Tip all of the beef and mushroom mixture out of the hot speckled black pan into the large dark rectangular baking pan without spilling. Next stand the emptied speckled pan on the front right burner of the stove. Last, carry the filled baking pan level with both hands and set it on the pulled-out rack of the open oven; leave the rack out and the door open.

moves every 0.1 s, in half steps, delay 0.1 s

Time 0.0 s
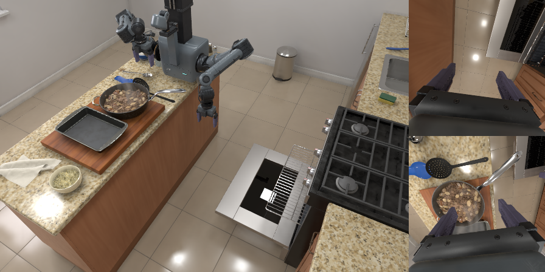C546 R411720612500600500588500453094e377684678 L501792560500600500588500453094e551700613

hold
R500496500 L500496500
R500488500e500488500 L500488500e500488500
R500476500e500474500 L500476500e500474500
R500464500e500462500 L500466500e500464500
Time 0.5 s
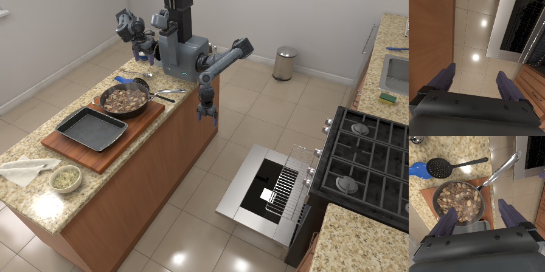C546 R411716612500600500588500453094e377682678 L501788560500600500588500453094e551697613

R500456500e500460500 L500456500e500458500
R500446500e499458502 L500446500e499454504
R500452500e498460501 L500452500e499456502
R500460500e500460500 L500460500e500460500
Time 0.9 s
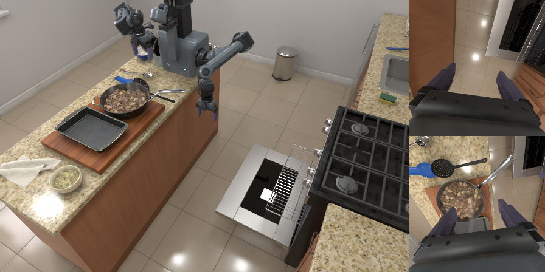C546 R411707612500600500588500453094e377672678 L501778560500600500588500453094e551687613

R500462500e500460500 L500462500e499462498
R500458500e500460500 L500460500e500460500
R500460500e500460500 L500462500e500460500
R500462500e500460500 L500460500e500460500
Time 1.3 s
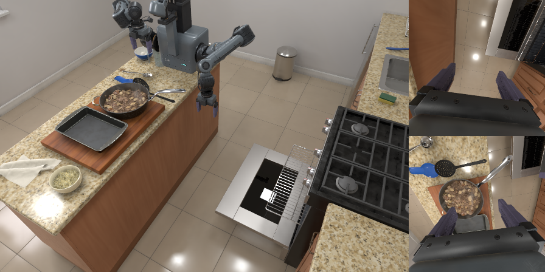C546 R411698612500600500588500453094e377664678 L501769560500600500588500453094e551679613

R500462500e500460500 L500460500e500460500
R500460500e500460500 L500460500e500460500
R500460500e500460500 L500460500e500460500
R500462500e500460500 L500462500e499460498
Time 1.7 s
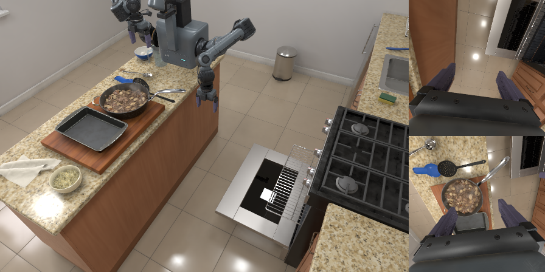C546 R411689612500600500588500453094e377655678 L501761561500600500588500453094e551670613

R500460500e500460500 L500460500e500460500
R500460500e500460500 L500462500e500462500
R500462500e500460500 L500462500e500462500
R500466500e502460499 L500464500e501462498
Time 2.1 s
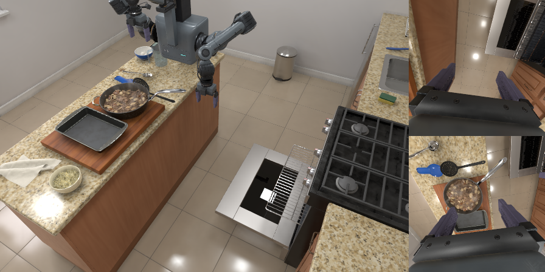C546 R411680612500600500588500453094e377646678 L501752561500600500588500453094e551661613

R500472500e503460497 L500472500e501464496
R500482500e501474498 L500484500e501478496
hold
R500500500
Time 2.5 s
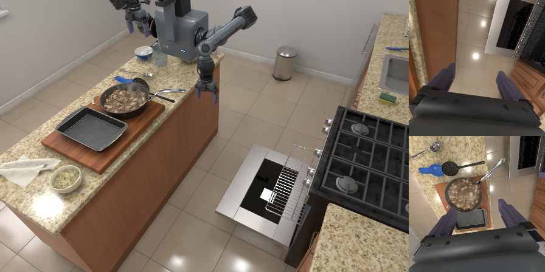C546 R411676612500600500588500453094e377640678 L501748560500600500588500453094e551656612

hold
hold
hold
R495520504514514484460 L508512506503518510468
R491540506530528467460e448524491 L516522514507536519500
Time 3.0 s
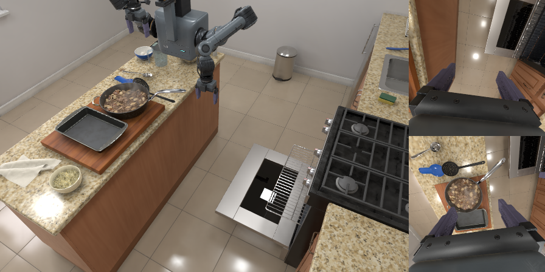C546 R411678612505600504586498449094e375642677 L501749561497600501585503448094e553657613

R489548507537534461460e440528493 L520526519506542523500
R489546505536536463500 L518524520503542526500
R487546506536538463500 L518522522499540527500
R487544506534538466460 L519520524497540528500
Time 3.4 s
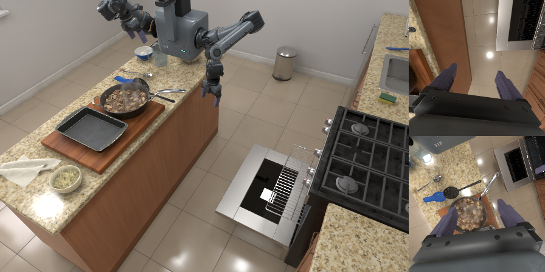C546 R408688614537590525567493426069e361649675 L505754565479598507563519424067e567668618

R486544504535540468463 L518518526494540531500
R488544501535540468500 L518514528491540534500e553544550
R485546500535542470500 L517512531487540535500e542528557
R483546498534544474500 L517510531483540536500e534514563
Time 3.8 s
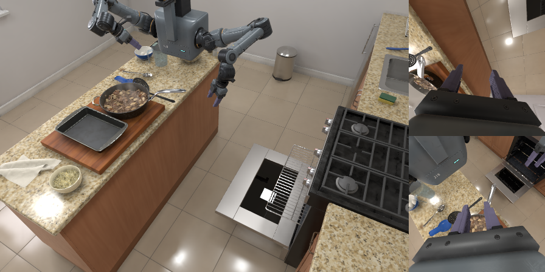C546 R406697614562572531544500410032e348659676 L509757571461591510535525410062e579677628

R482548496535544476500 L517506531477538537500e527504569
R482548495536546480500 L518502535473534538500
R480550495535546482500e464514537 L518498535469532539500
R478550496536546486500e459518546 L518496535465530539500
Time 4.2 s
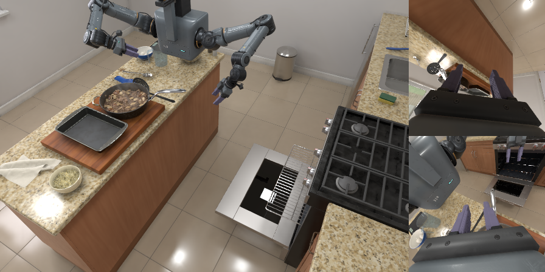C546 R402708613582552522513521403032e339663682 L512758578439578508502512401062e584678644

R478552494535546491500e457520549 L516494535461528538500
R477552492533544493500e464522549 L516490535456524537500
R478552494532544497500e469520546 L516488535454520535500
R478552494532542502500e473516545 L516486535451516532500
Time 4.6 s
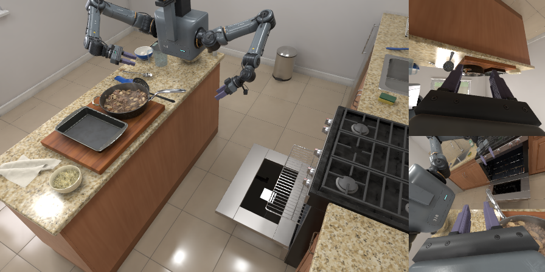C546 R397720612591542505483546413032e331669692 L516756585420559501483478404062e586679660

R476552494531540506500e478514539 L516484535448514531500
R473554493531538508500e480514534 L518482535446510529500
R474554495532538510500e485514529 L516482535445506525500
R476552496530536512500e488512524 L516480535444504523500
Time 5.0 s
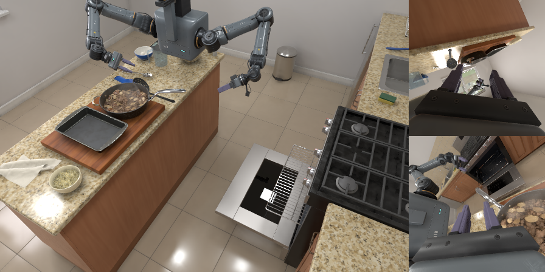C546 R391733610587547486455565440032e326672700 L520752594407535487485434426062e586682675

R476552496529534515500e490512517 L518480535443500520500
R474554495529532517500e492510508 L518480535441496518500
R475554499530528519500e496510501 L518480535440494516500e491504542
R473552499529526523500e498508494 L518480535441492512500e489484520
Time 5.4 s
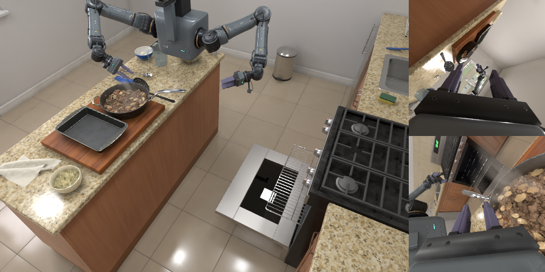C546 R386743610578559479437570465032e324675702 L523748601404515476496409458062e584686687

R473552499528526526500e500506485 L518478536441488510500e490480509
R475548501527522524500e502504479 L518480536444486509500e493486504
R485530500516514514500 L511488524466490505500e498496501
R496510499
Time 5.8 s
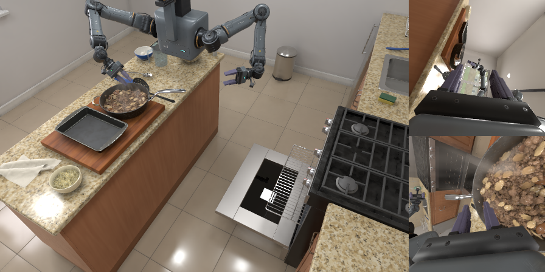C546 R381754610563575480422562491032e324677699 L527744609407497465504400499062e582682688

R500500500501500502500
R500500500
hold
B504495499
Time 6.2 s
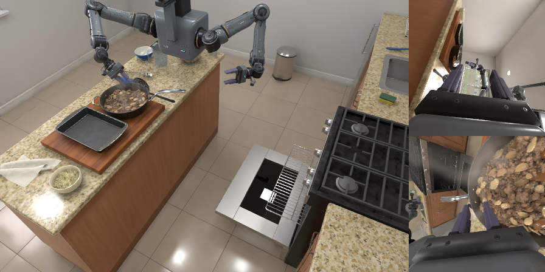C546 R381755610562576480421561492032e325676699 L527744609407496464505400500062e583682688

B511485498
B519474497
B526465496
B531458495
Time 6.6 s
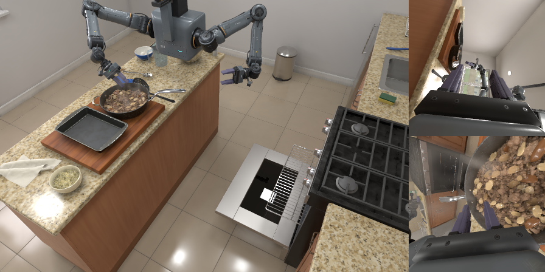C546 R371755609561576480421561493032e312676698 L517744607406496465504400500062e570682685

B535453495
B537451495
B537451494
B535453494
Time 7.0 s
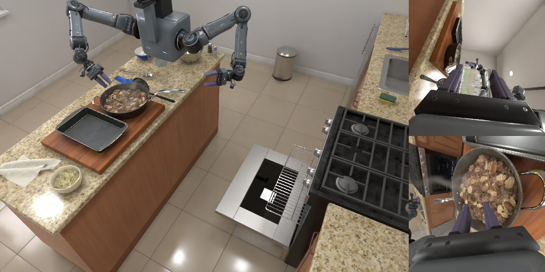C546 R343755607561576479421561494032e286676697 L490744602406496467505400500062e544682679

B532457495
B527464496
B520472497
B513482498
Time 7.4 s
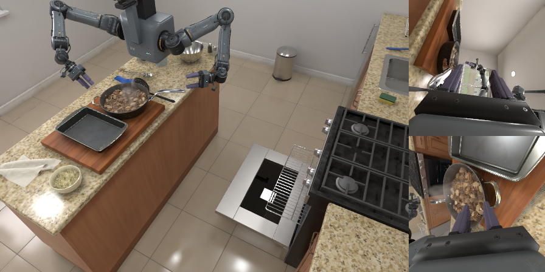C546 R319754605561576478421561495032e266676696 L466744599405495468505400500062e523682675

L504500501 B506493499
hold
hold
hold
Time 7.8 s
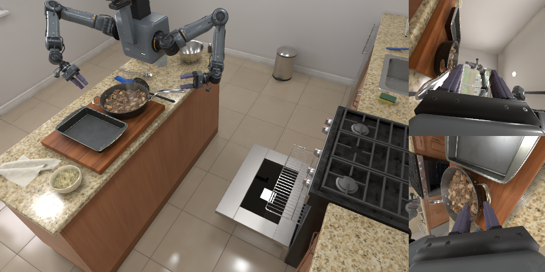C546 R316755605561576478421562495032e263676696 L462744598405496468504400500062e521683675

hold
hold
hold
R503538481500498500500e494530471 L503544495500498500500e517510450
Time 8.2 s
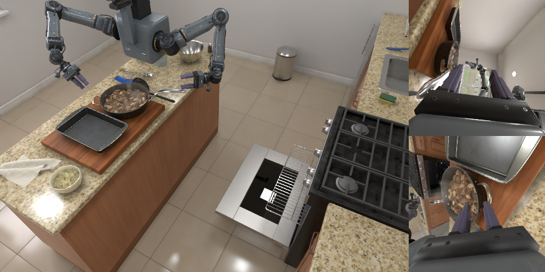C546 R316755605561576478421561495032e263676696 L462744598405496468505400500062e521683675

R509572464500494500500e491560442 L502588493500494500500e532528404
R512578470e491562451 L499594498e531544415
R511564489e491552474 L494580508
R516556498e495540481 L487562520
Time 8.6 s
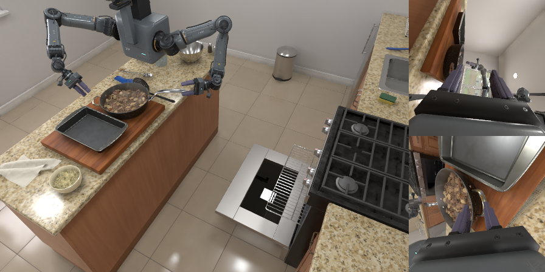C546 R318770599562576480422562493032e261688686 L462762598406495466505400500062e527691658

R521548494 L482544526
R526538489 L475524530
R526534491 L468510534
R525530491 L467504532
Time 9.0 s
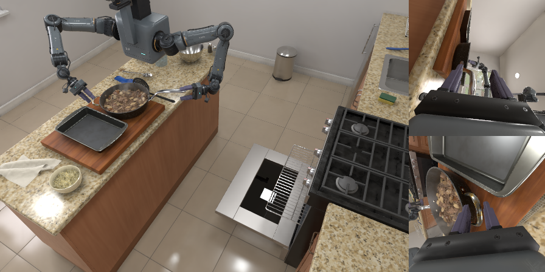C546 R322778598561576479421561493032e262694681 L457768603406495466505400500062e528694654

R521526494 L470500527
R515520496 L476498519
R512514497 L485500512
R506508498 L492500508
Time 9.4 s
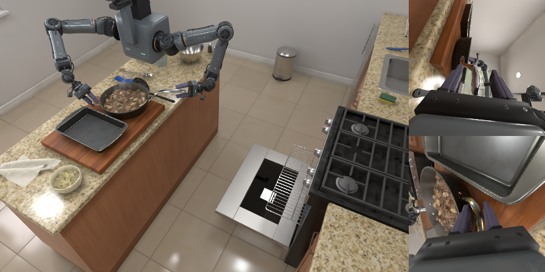C546 R327783597561576479421561493032e263696678 L451769609406496466505400500062e528692651

R502502499
L500500500
R500500500500500500468 L500500500500500500460
L500500500500500500460
L500500500500500500460
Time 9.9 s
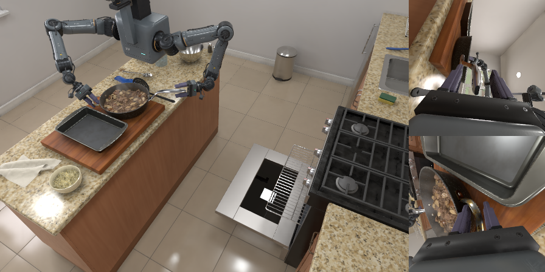C546 R327784596561576479421561493032e263697678 L451769609406496466505400500062e527692651

hold
L500500500500500500460
L500500500500500500460
hold
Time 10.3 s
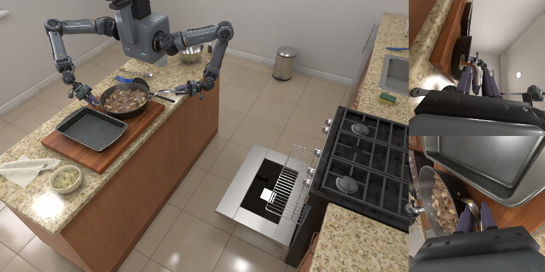C546 R327784597562576479422562491021e263697678 L451769609406496466505400500022e527692651

hold
hold
hold
R501496498 L502496499
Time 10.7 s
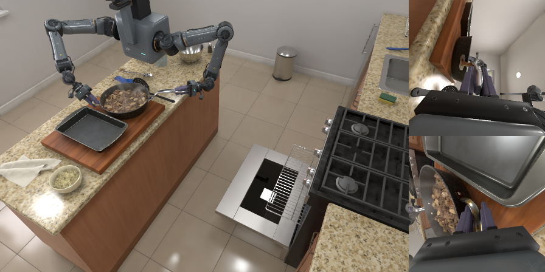C546 R327784597562576479422562491021e263697678 L451769609406495466505400500017e528692651

R501484498 L502484499
R501470498 L502470499
R500446494 L499452498
R497432490 L497438497
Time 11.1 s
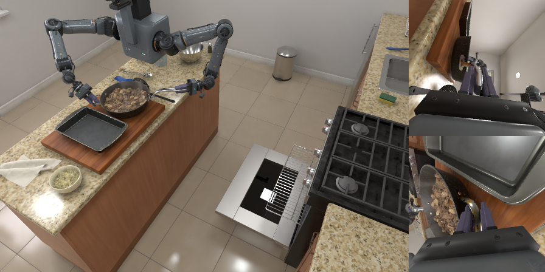C546 R328780597562576480422562491020e263695679 L451763610406496465505400499017e526687653

R494422493 L497438497
R496430495 L498448499e482454509
R496454495 L498468499
hold
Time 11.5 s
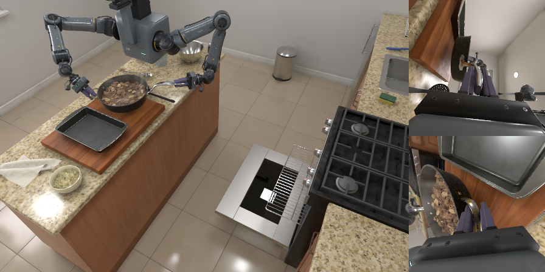C546 R327769597562576480422562491020e263690682 L451753609406495466505400499017e522677656

L499498498
R498488494
hold
hold
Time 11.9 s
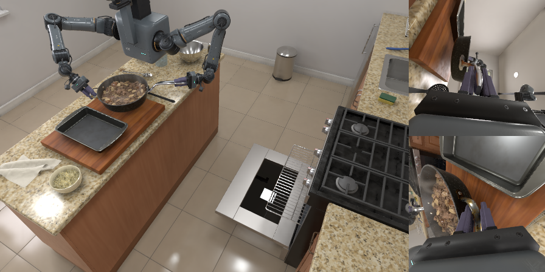C546 R327769597562576480422562490020e263690682 L451753609406495466505400499017e522677656

hold
hold
hold
hold
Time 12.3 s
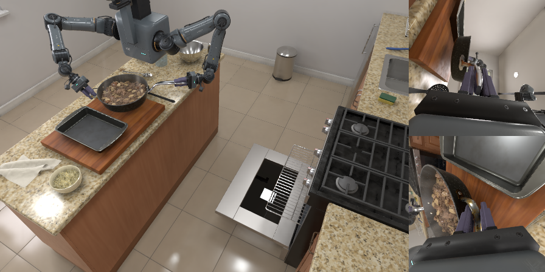C546 R327769597562576480422562490020e263690682 L451753609406495466505400500017e522677656

hold
hold
hold
hold
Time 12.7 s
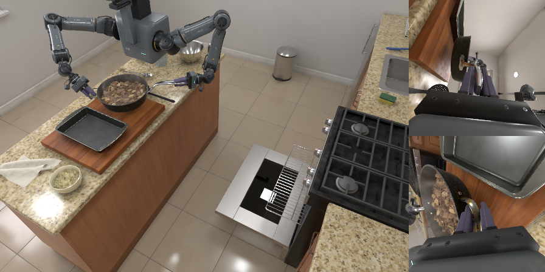C546 R327769597562576480422562490020e263690682 L451753609406495466505400500017e522677656

hold
hold
hold
hold
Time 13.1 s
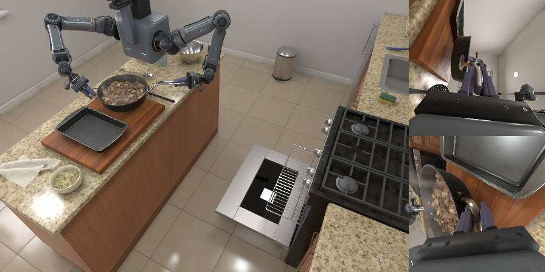C546 R327769597562576480422562490020e263690682 L451753609406495466505400500017e522678656

hold
hold
hold
hold
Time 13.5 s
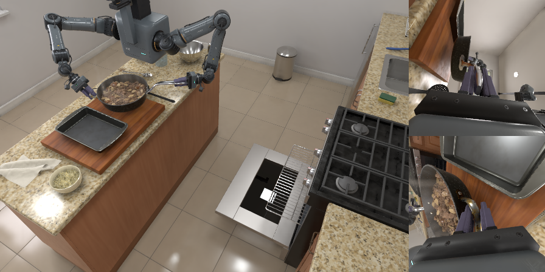C546 R327769597562576480422562490020e263690682 L451753609406495466505400500017e523678656

hold
hold
hold
R494484491502512501500 L497492474498506499500e500498469
